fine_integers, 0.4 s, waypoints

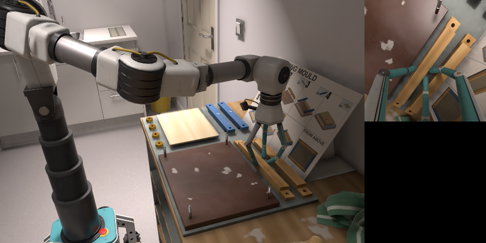R 667 -402 892, 0 0 -100, 99 11 0, 30, tips 0 -32 200, 17 9 199, -10 7 199. Base. Camera 236 -1099 1459, 21 86 -47, 96 -27 -6
66713,-40164,89178,-20988,-23328,-30,3005,0,-3230,19995,1739,929,19883,-987,728,19940,0,0,0

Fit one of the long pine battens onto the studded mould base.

66753,-40235,88847,-20985,-23314,-33,4812,0,-3932,19989,2727,1551,19934,-2224,1343,19979,-5,-15,1
